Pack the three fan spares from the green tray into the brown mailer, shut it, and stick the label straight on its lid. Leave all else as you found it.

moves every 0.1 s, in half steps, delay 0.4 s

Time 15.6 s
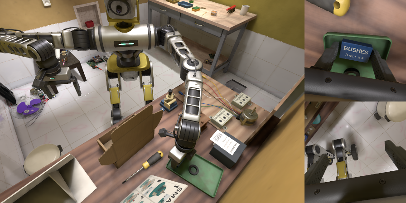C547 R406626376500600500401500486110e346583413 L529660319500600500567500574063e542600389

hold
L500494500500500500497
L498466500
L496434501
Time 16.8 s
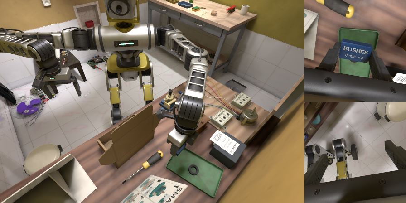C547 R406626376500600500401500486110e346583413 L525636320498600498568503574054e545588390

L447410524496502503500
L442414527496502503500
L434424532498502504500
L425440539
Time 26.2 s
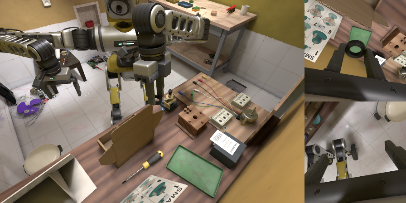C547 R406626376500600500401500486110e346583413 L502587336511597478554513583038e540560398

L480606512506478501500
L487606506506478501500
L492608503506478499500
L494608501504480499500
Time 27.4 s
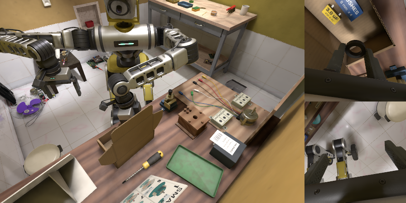C547 R406626376500600500401500486110e346583413 L484644348520598496509502600038e533580389

L500508500
L498502500500500500500
hold
L500500500
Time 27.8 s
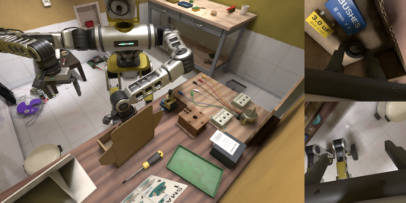C547 R406626376500600500401500486110e346583413 L484658348521598500502500600038e531588387

hold
hold
hold
R521492480500508500500 L498466498492494501500
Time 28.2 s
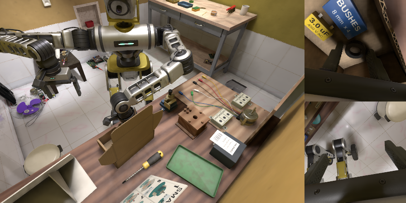C547 R406626376500600500401500486110e346583413 L484660348521598500502500600047e531589387

R543484461500516500500 L495432495483490504500
R554482452500520500500 L490416499480486512500
R555482448500522500500 L485416508482484518500
R555480448500522500500 L486432533491484523500
R552482452498522500500 L491454555503484527500
R548484456498518500500e547470466 L497468560509488525500
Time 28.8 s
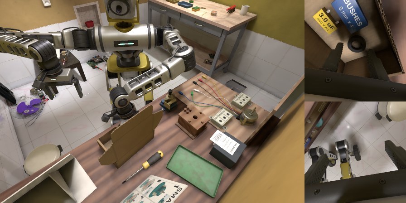C547 R409625373500600500401500490110e349580408 L484655348520598496499505600047e533584388

R539486463500514500500 L499474554508490519500
R523492479 L502486532505494511500
L501496510
R498500500498500498500
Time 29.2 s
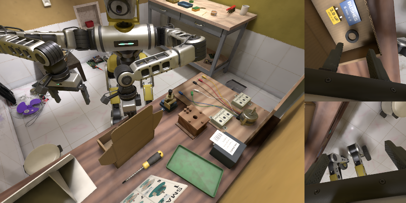C547 R423621361500600500400500509110e361573396 L481638354504599489484512598047e543577392

hold
hold
B500500501
R500500500 B499500511
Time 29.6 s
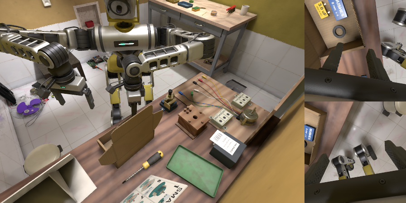C547 R428619355499600501401499515110e367570392 L481634362495600492478507597047e550576395

B498500528
R502500500 L502500500 B498500541
B498500543
L502500500 B498500533
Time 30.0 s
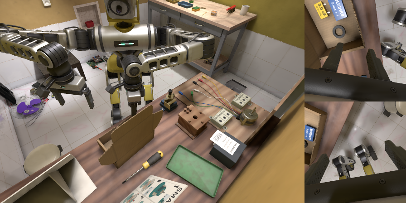C547 R428619355500600500401500515110e366570392 L481634362495600492478506597047e550576395

R500500500 B499500515
R498500500 L498500500
hold
L498500500
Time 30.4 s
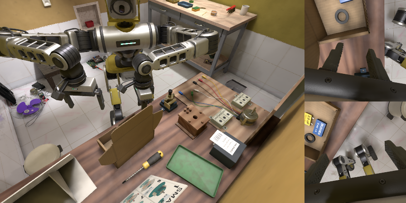C547 R440619353500600500400500504110e375570383 L492634365496600492468506595047e557576405

hold
hold
R525480479500508500500 L511478495497494506500
R548460458498518498488 L521456491494488513497
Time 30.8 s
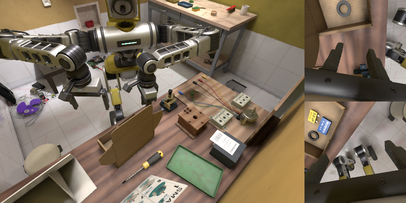C547 R443619352500600500400500502110e377570381 L494634366496600492466506594047e558576408

R559446447496524498500 L525448491492486517500
R558440443497530496479 L521448491492486517500
R558436441499532496500 L522448487490486519500
R560436441498534498487 L522450487492484519496
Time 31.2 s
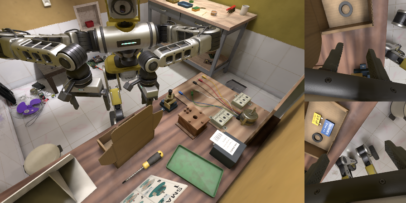C547 R447616349501600500400501506110e379569380 L496631365494599490463507592047e559576408

R560442441498534498500 L522454483492484517500
R560452439500534500489 L523458477492484517500
R562480443500534500500 L526474471492484517500
R564512452500532500500 L531490466492486517500
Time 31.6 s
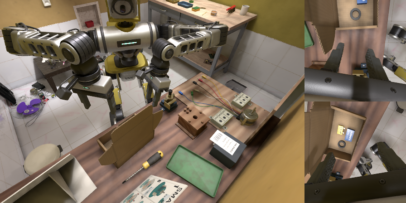C547 R459602336503600498404503529071e395563375 L501620363481597482452507587040e568574415

R550548468502532502500 L535500462492486517500
R535582490501532504500 L537504460492486517500
R520590502502526502500e490526487 L537504462494486515500
R511578507502520502500 L536504466494488513500
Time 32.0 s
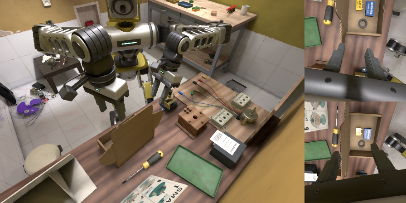C547 R473595324503600498415503552059e420561374 L506612357471592473440505580040e573575420

R507548507500512500500 L527502477495492507500
R503520504500504500500
L500498500500500500500
hold
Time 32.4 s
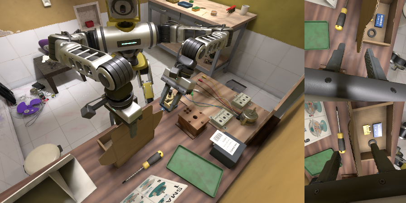C547 R480611322500600500428500569059e429567372 L515613349463586465432501573040e578580423

R500498500500500500485 L500500500
R498502500 L502510496
R498510500500500500483 L507526491
R500516500 L507536491
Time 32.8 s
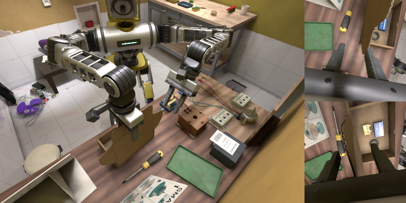C547 R481616323500600500431500572059e427569371 L517613347462585463430500572040e579581424

R500516500500500500487 L505536495e504510502
R500514500 L502536500
R500514500500500498482 L498536504
R500510500 L493526505
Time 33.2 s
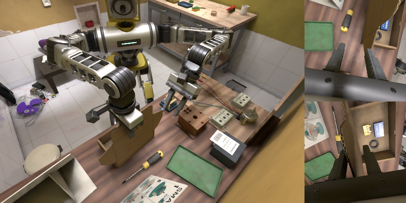C547 R481617323500600500431500572031e427570370 L518617345462585463430500572040e579583424

R498508500500500500500 L491510507
L484502514498500502500
L475500519495500505500
L466500518493500507500
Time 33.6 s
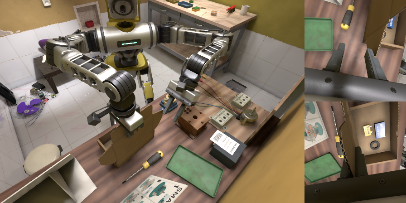C547 R481619323500600500431500572002e426571370 L518624345462585463430500572040e580585424

L460500513493502509500
L455502504493502509500
L454502494493500509497
L458502485493500509500
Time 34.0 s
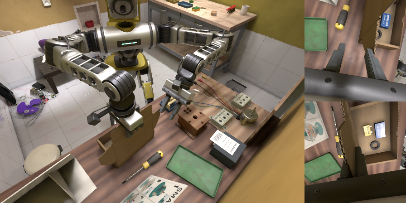C547 R481619323500600499430501572002e426571370 L514625349460583461430500572039e581586426

L463500477491500509489
L466500469491500509500
L470500464489498511481
L478500467491498509500
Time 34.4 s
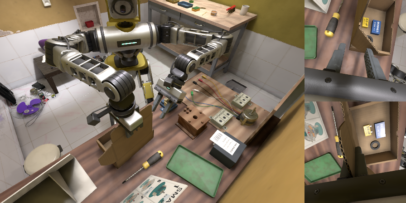C547 R481619323500600499430501572002e425571370 L506625350455579457431500572038e581588425

L479500473493502507491
L485500476
L486500482498502504500
L486500484
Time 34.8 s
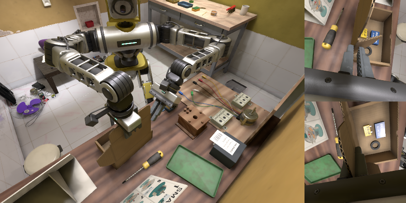C547 R479619322500600500430500572002e425571370 L499625344451572451430500571008e578590421

hold
hold
L483500490498500504514
L481500492
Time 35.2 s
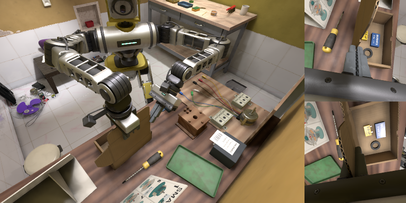C547 R478619322500600500431500573002e425571370 L499625342449571451431500572002e578591420

hold
hold
hold
hold
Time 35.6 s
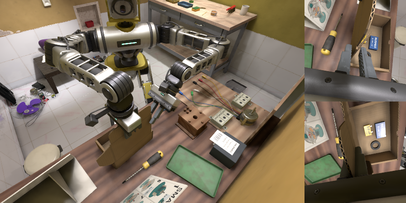C547 R480619323500600499431501572002e425571370 L497625341448570451431500573016e577591420

hold
L500500496498498500496
L499500492498498498484
L501500490e495490495
hold
L499500492
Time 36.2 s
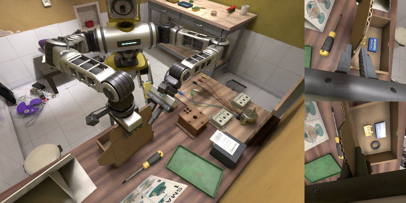C547 R480619323500600499431501572002e425571370 L497625341448570451431499572016e576591419

hold
hold
hold
R502506500502500500525 L500500496
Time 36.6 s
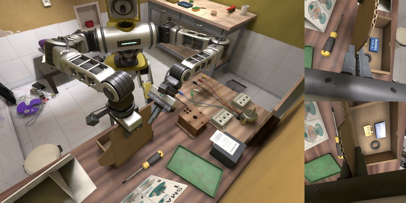C547 R480619323500600499430501572002e425571370 L497625340448570450431500572004e576591419

R495506493 L500500498
R464498467
R435490441500502498500
R422496432502502496500 L500500500
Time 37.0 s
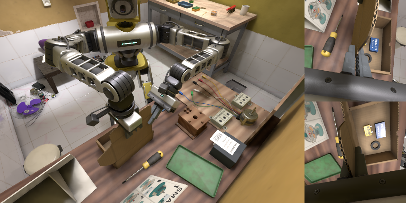C547 R480619323500600499430501572005e425571370 L497625340448570450431500573004e576591419

R424508434504500497500
R440520450502500496500
R457528470502500496500
R466520500507500495500
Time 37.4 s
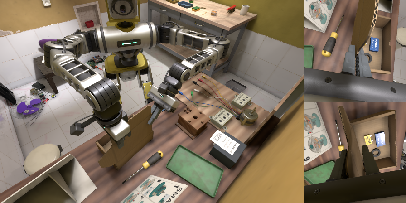C547 R471619314501600501431501572027e424573369 L497625340449570450430501572004e576590419

R473510525511500491500
R483502540514500486500 L502500500
R494502548516500484500
R510500552516500484500
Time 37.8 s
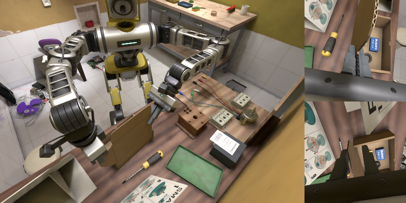C547 R458623305505600504431500572027e425578367 L497625340449570450431501572004e576590419

R520500549516498484497 L500500498498496500500
R513504538510498487497 L494500503491496491500
R501508526503500490496e459496509 L489502511482498482500
R491512523499500492500e455498508 L484504514477498477500
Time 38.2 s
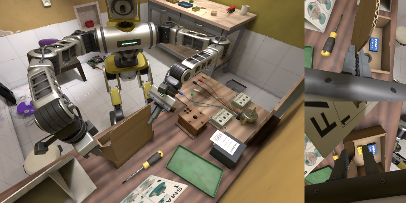C547 R455624312514598513431501572027e410578367 L497625340448570451432501573004e576591419

R485514520497500494500 L482506516473500474500
R484518518495500495500 L480510518473502474500
R486520516495500495495 L480510518473502474500
R486522514495500495500 L480514518473500476500
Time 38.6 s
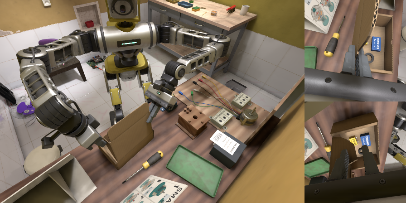C547 R457625321524595519431502572027e402579368 L496625342454569445431510571004e576588419

R486522514495500493500 L480516518473500474500
R488524515495500493500 L482518516475502475500
R490526513497498496496 L482518516475502475500
R491526511497498496500 L484520514473500474500
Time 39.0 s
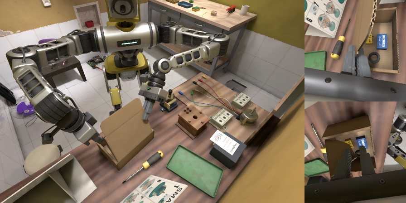C547 R453630325528595515431509572018e391580370 L492627346469563429437542565004e574586417

R493526509495500495500 L486520512475500477500
R495516505 L491514507486500486500
L496506503
Le500496500
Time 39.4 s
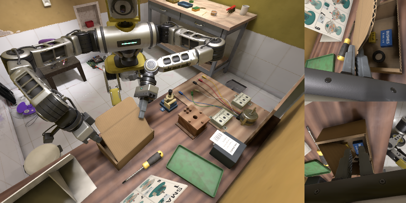C547 R451635328531594512431514571014e384583373 L488630350480552417448566554004e569588413

hold
hold
R488478484500500498497e502484500
R478454469502500498493e510478497
